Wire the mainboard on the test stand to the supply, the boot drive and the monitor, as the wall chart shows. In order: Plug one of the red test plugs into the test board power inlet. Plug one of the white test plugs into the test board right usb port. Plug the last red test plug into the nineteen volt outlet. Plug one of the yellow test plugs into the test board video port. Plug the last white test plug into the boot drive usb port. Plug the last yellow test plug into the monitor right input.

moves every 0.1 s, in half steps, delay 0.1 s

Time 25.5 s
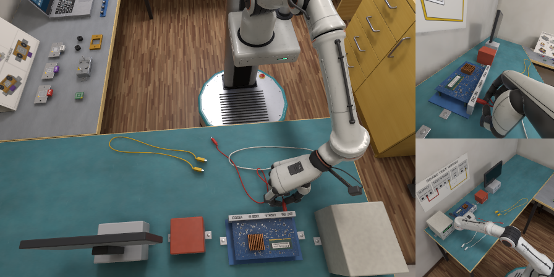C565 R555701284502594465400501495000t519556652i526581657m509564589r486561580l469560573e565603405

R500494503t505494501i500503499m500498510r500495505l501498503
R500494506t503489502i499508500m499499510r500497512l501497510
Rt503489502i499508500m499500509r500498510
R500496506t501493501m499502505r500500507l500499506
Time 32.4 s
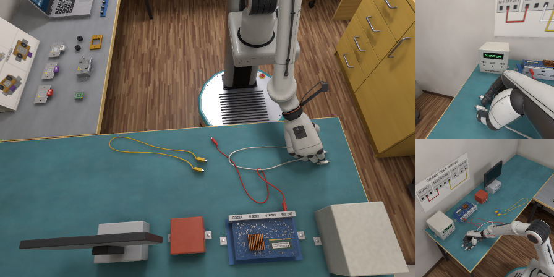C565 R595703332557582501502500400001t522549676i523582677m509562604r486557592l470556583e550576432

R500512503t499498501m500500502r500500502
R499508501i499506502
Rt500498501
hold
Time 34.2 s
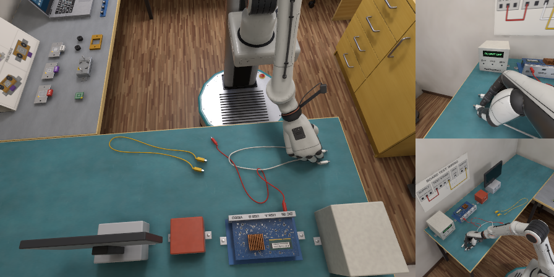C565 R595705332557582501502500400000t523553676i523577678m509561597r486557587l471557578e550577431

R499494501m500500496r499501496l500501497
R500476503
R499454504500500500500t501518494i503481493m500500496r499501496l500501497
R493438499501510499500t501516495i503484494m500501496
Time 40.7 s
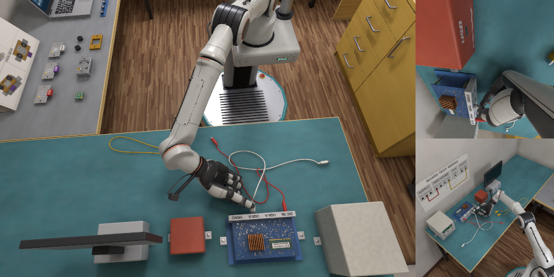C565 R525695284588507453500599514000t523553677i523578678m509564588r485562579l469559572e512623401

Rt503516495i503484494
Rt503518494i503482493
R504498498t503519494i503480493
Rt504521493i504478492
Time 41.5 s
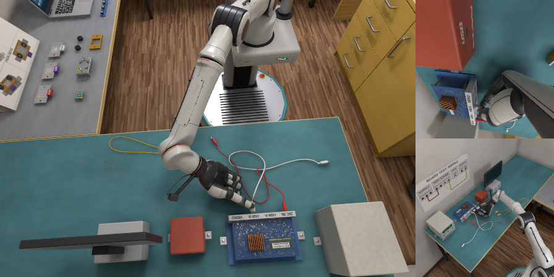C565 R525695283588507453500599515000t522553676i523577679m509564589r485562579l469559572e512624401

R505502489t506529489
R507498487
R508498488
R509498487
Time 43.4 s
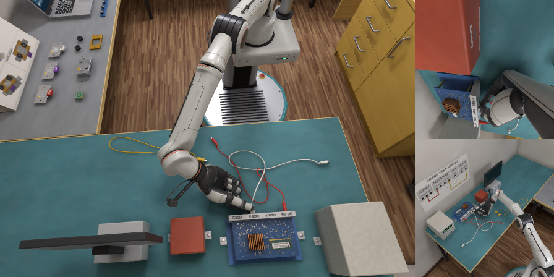C565 R525696280588507453500599515000t515556675i523578679m509564590r485562579l469559572e512628399

hold
hold
Rt507525490i505473488m500500499
R500496503t508528489i506470486
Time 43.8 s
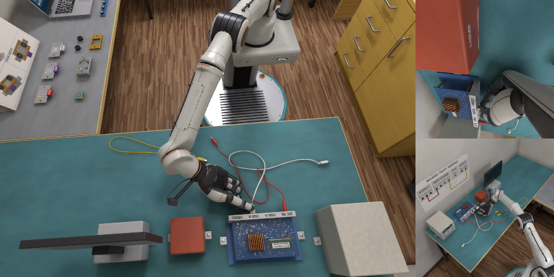C565 R525696280588507453500599515000t516556676i523578679m509564589r485562579l469559572e512628400

hold
hold
hold
R500496503t505521493i504477491
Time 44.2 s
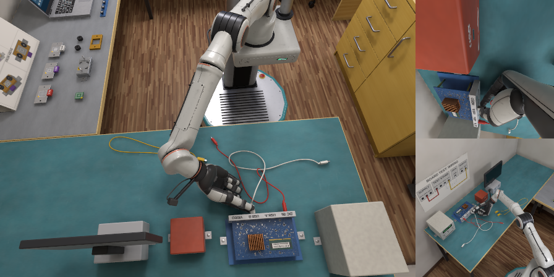C565 R525696280588507453500599515000t516556675i523578679m509564589r485562579l469559572e512628400

R500496500t502507498i502492498
Rt500499500i500501500l500500501
Rt501499500l500500501
Rt500498500i499501499l501500500
Rt501498500i500501499l501500500
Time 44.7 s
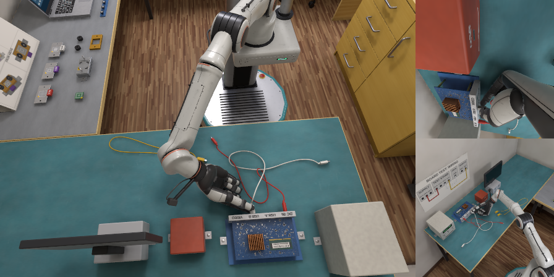C565 R525696280588507453500599515000t516554676i523581679m509564589r485562579l468559572e512628400

R493496504500500508500t501494500i499505499m500499502r500499502l501499501
R483494512499500516500t503493500i499506499m500500503r500500505l500500504
R471486519499500516500t504495501i499505500m500498510r500499506l501498505
R461484524500500514500i500502501m500499506r500497510l501497508
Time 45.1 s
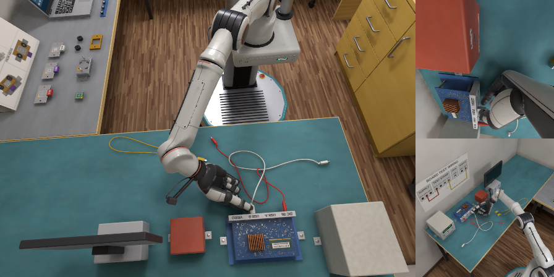C565 R522696282587512453493599514006t518548676i522586678m509564591r485561583l468559575e512623401

R460478523t502500501m499499509l501498505
R465476522i500498500m499500508r500499503l500501504
R478482515t501500500r500500503l501500502
R493488507499498501500l501500502
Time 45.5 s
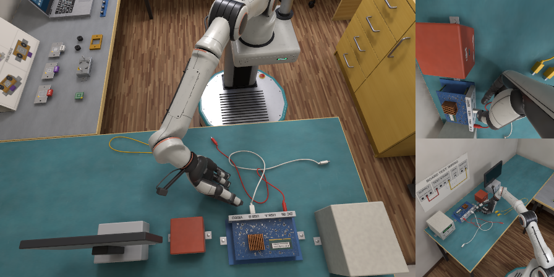C565 R514692286587517453489598514006t520547677i522587679m509562603r485558590l469557581e510619404

R500494503m500500502
R501496501500500500500m500500501r500499501l501499502
hold
hold
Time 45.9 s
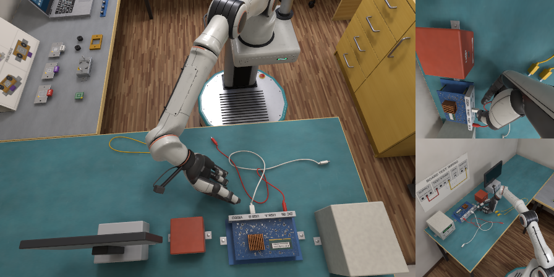C565 R513691286587517453488598514006t521547677i522586678m509562605r486557593l470556584e510619404

hold
R500482503
R500464503
R501442501
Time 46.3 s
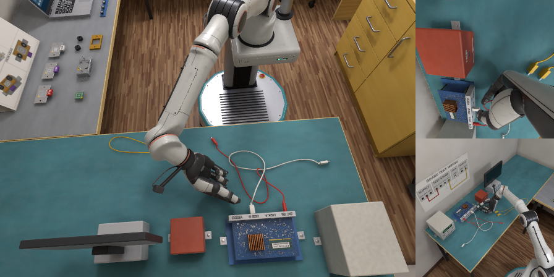C565 R513687286587517453488598514006t521547677i522586678m509562605r486557594l470555584e510617405

R501430501
R501430501
R501442501
R501462501
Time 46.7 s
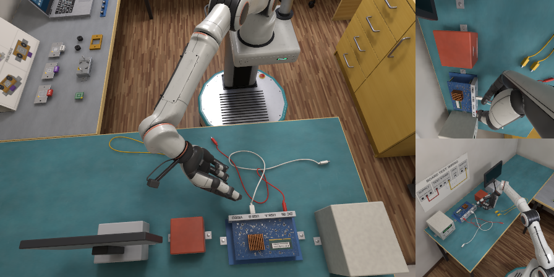C565 R513674286586517453488598514006t521547677i522586678m509562605r486557594l470555584e511613407

R501478501
R501490501
hold
hold
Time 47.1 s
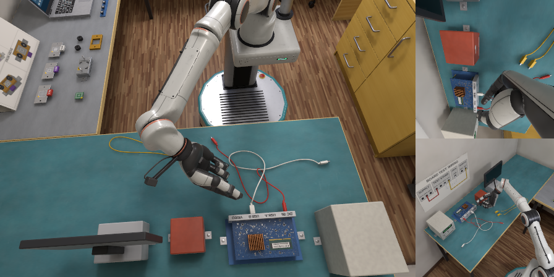C565 R513671286587517453488598514006t521547677i522586678m509562605r486557594l470555584e511613407

hold
hold
Rt500498501i499503501
Rt500486503i498519503
Rt500465504i498536503
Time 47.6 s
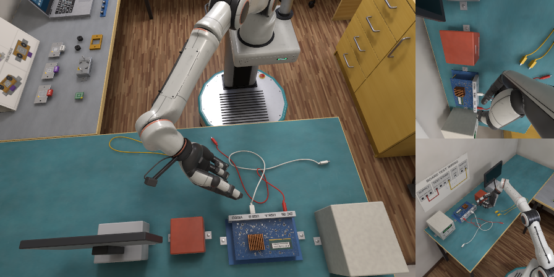C565 R513671286587517453488598514013t521543678i521592680m509562606r486557594l470555584e511613407

Rt500449499i498547499
Rt501458496i500539496
Rt501472495i502526495
Ri502512497
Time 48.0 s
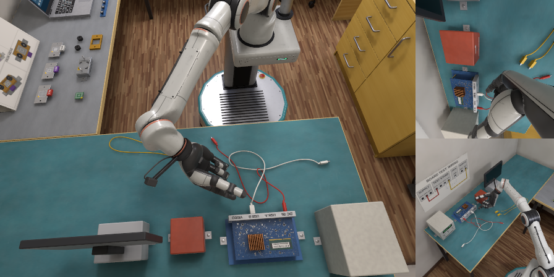C565 R513671286587517453488598514091t521490677i521644678m509562606r486557594l470555584e511613407

hold
hold
Rt500499500
hold
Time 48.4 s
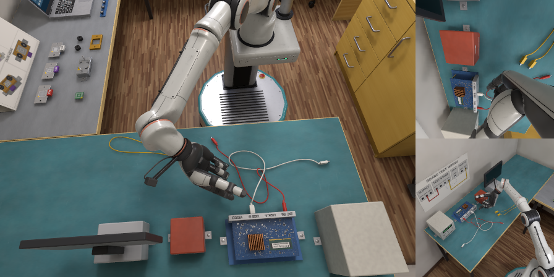C565 R513671286587517453488598514099t522484675i522648676m509562606r486557594l470555584e511613407

hold
R499498507506504503500t500510502i500495502
R496496510513508507500t500514502i500489502
R493494516520512511500t500514501i500490501
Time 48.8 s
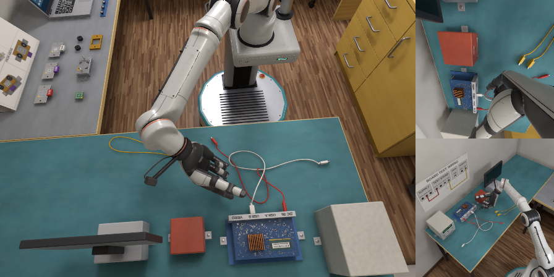C565 R513671287585521452487597519089t521492677i522642678m509562606r486557594l470555584e512611407

R492496520526516513500i500489500
R494496521527518515500i500489500
R495496523527520515500i500488500
R494498524527520515500t500501498i500488500
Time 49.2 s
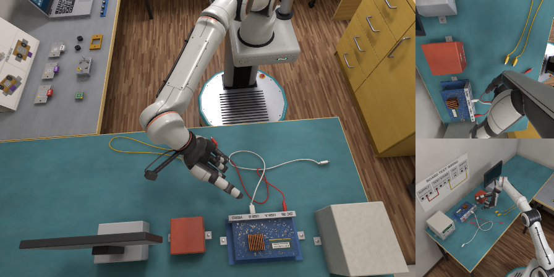C565 R510672291575539446481590540072t522501677i522627678m509562606r486557594l470555584e516606409

R495498526527520515500t500508500i500489500
R498500526527520515500t500511500i500488497
R499498527527518515500t500511500i500488490
R498500528527520515500t500510500i501488482
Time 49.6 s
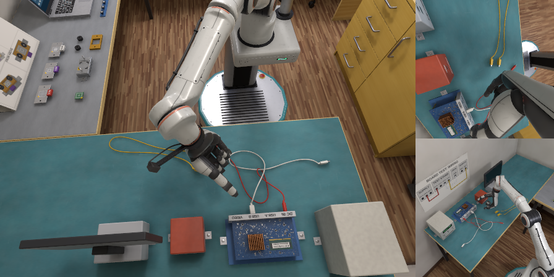C565 R508673296563555445480580557056t522510677i522612676m509562606r486557594l470555584e519603410

R498500528527520515500t500509499i502489483
R501502531526520516500t500509494i502490489
R501502531526522516500t500510487i501490496
R504502531526522516500t501512479
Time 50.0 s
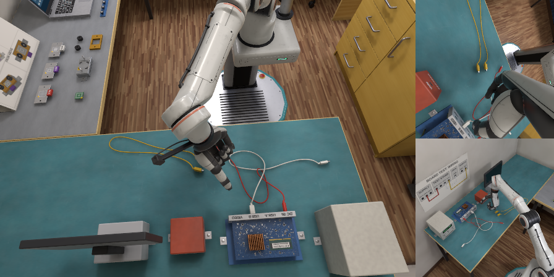C565 R506675303544573449483563576033t522524671i524596657m509562605r486557594l470555584e523601409

R502506532526522516500t501511484i500495500
R502506532525522518500t501510491i500496500
R501504534525522518500t501509498
R504506534525524518500i500498500
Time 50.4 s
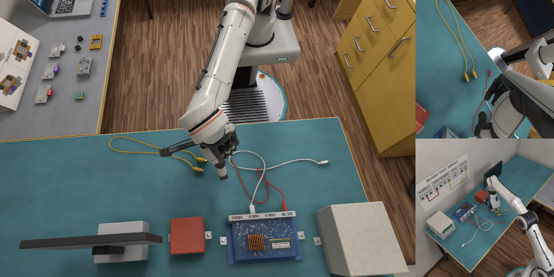C565 R505677310526586457490547588016t523538655i524590657m509562605r486557594l470555584e527601408

R505508535523524516500t501504500
R504508537523522516500
R504508537525524518500t500503500
R505510535525524518500t500500499i501497498
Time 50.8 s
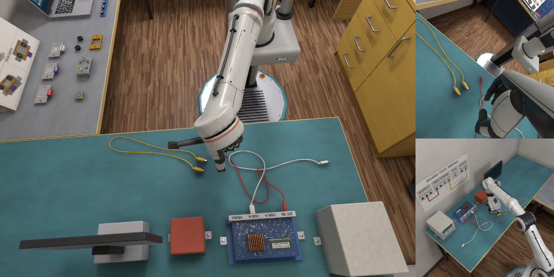C565 R504679318508595469502531595012t524542655i524590657m509562605r486557594l470555584e530603406

R505514538525524518500t500501500i500499500
R505516538522524518500t500501499i500497499
R504516539522524518500t501504499i501496499m500500496r500501497l500501497
R506518541523524519500t500501500i500501500m500500501r500500501l500500501
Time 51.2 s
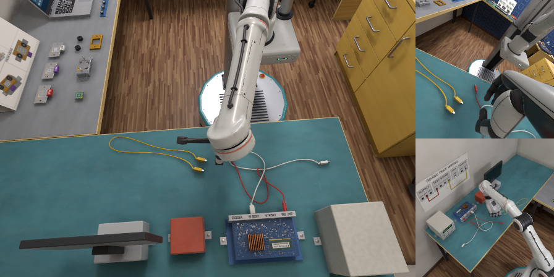C565 R504682326490598485516517597009t524544654i525588656m509562604r486557593l470556584e532606403

R506520541523524519500m500500501r500500501l500500501
R505522538520524519500
R504530539520524519500
R503544541522524518500
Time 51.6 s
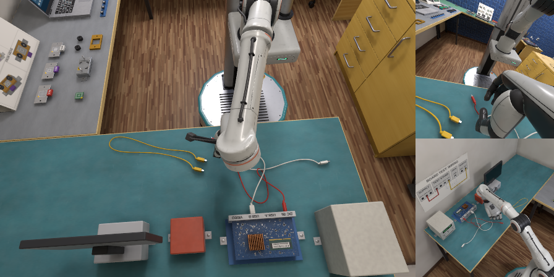C565 R504687335475597503532506594010t524544654i525590656m509562605r486557594l469556585e533610400

R501556537519522515500
R498558523510514510500
R499550510503504503500
R499528504
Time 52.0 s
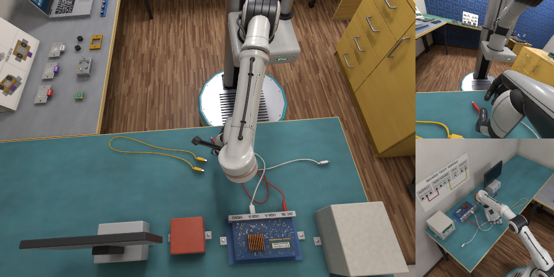C565 R503699341468594515542500591010t524544654i525590657m509562605r486557594l469556585e533616397

R499512501
hold
hold
hold
R486514515499496499500
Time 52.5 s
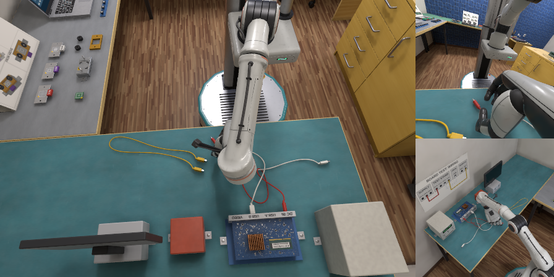C565 R503701341469594514542500591010t524544654i525590657m509562605r486557594l469556585e533617397

R475530523499492499500
R481532520
R492522509
R499518504
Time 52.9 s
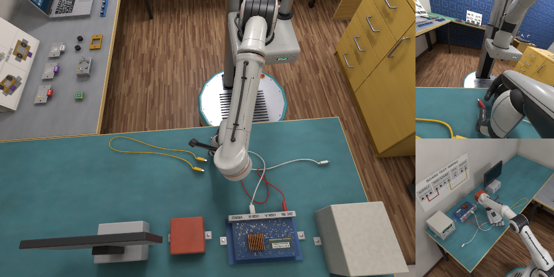C565 R500707344469594513539500592010t524544654i525590657m509562605r486557594l469556585e531615398

R500514503
R501512501
R500508500
hold
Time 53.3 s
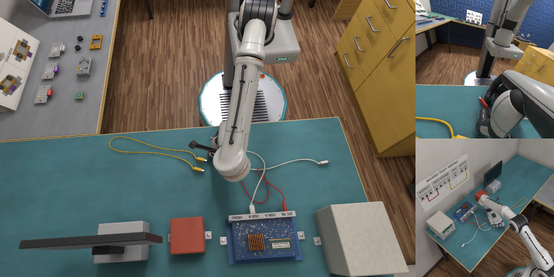C565 R499710344469594513539500592010t524544654i525590656m509562605r486557594l469556585e531616398

R500500503i500499500
hold
hold
Rt500505500i500495500
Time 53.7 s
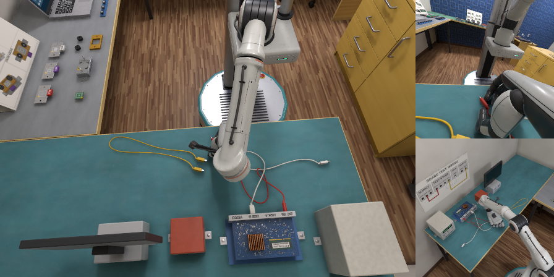C565 R499710344469594513539500592010t524544654i525590656m509562605r486557594l469556585e531616398

hold
R500498503
Rt500502500i501495500
R500498500
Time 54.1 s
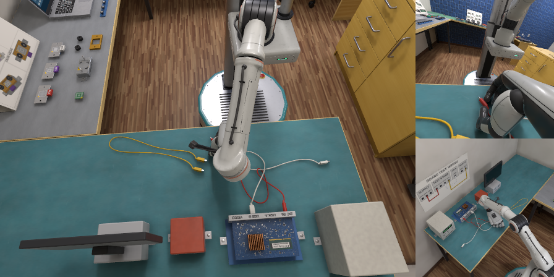C565 R499710344469594513539500592003t525549654i525585656m509561605r486557594l469556585e531616398

Rt500502500i501495500
Rt500503500i500501500
Rt500501499i500497499r500500499
Rt500501499i500497498m500500498r500500497l501500498
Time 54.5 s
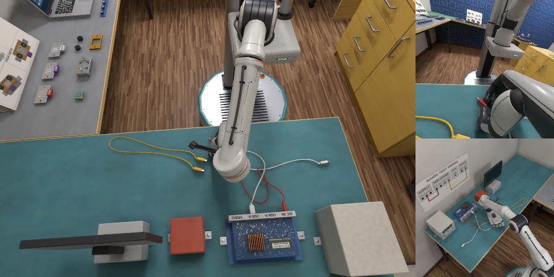C565 R499710344469594513539500592000t525551654i526583657m509562605r486557594l469556585e531616398

Rt500502499i500495498m500500497l501500497
Rm500500497r500500497
Rt500503499m500500497r500501498l500501498
Rt500504499i500497500r500501498l500501498
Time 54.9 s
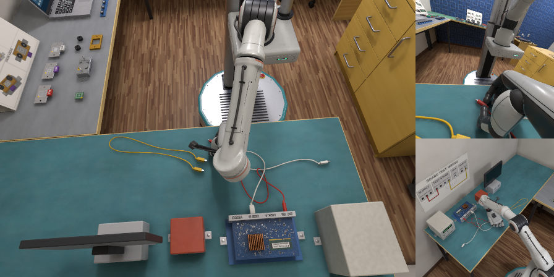C565 R499710344469594513539500592000t524551654i526580655m509562602r486557591l470556582e531616398

Ri501496499m500500498r500501498
R500498503t501505498i501495498m500500498r500500498l501500498
R500498503t501506498i501495498m500501497r500501497l501500498
Rm500500496r500501496l500501497
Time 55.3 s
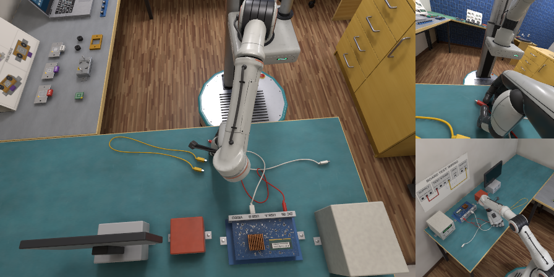C565 R499710344469594513539500592000t524552654i526578656m509562598r486558588l470557579e531616398

Rm500500496r500501496l500501497
Rt501506498i501494498m500500496r500501496l500501497
Rm500501497l500501497
hold
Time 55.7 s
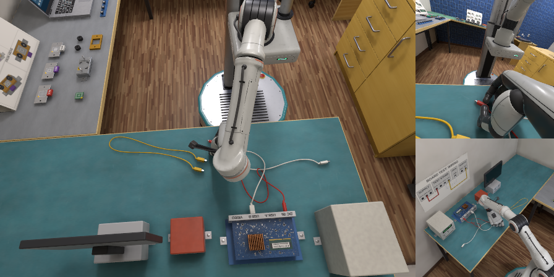C565 R499710344469594513539500592000t524553654i526578657m509562593r486559583l469558575e531616398

Rm500501498r499501499
R500494503
R500476503
R504454501
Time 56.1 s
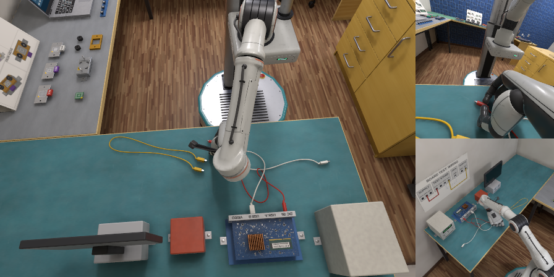C565 R499709344469594513539500592000t524553654i526578657m509563592r485560582l469559574e531616398

R522434491500490500500t502508497i501493496r500501499
R542428482497478500500t502509497i501492496
R556436478496470502500t502509496r500500499
R562452478496466502500t502510495i502491495l501500500
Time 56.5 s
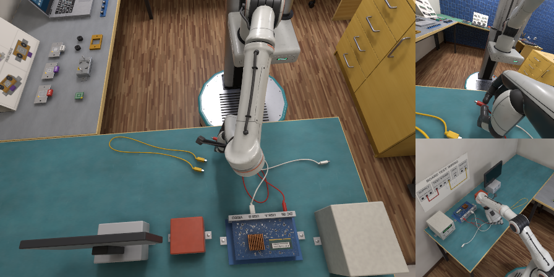C565 R507694340468595506525503597000t524553655i526578657m509563591r486561581l469559574e538607402

R564462478496464502500t502511495i502490495m500500501r500500501
R563464480497464500500r500500501l501499501
R563470480496464499500t503512495i502489494m500500502
R564478481496464499500t503512494
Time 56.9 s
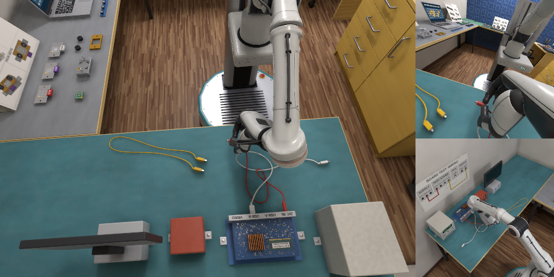C565 R521687335468594494498506600000t524553655i526578657m509563592r486560582l469558575e548600405

R566482479496464499500t503513494i502488493
R564486478496464499500
R564492481497464497500t503514493i502487492m500500499
R564494481496464496500
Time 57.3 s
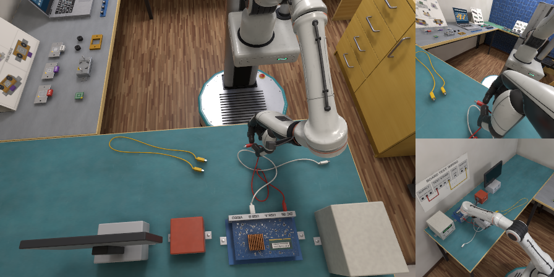C565 R536684329472594483470509595000t524553655i526578657m509563593r486560582l469558575e556596409

R564494481496464496500t503515493i503486492r500500499l500501499
R566494479496462496500
R564496481496464496500t503516492i503485491m500500499
R562500481496464496500
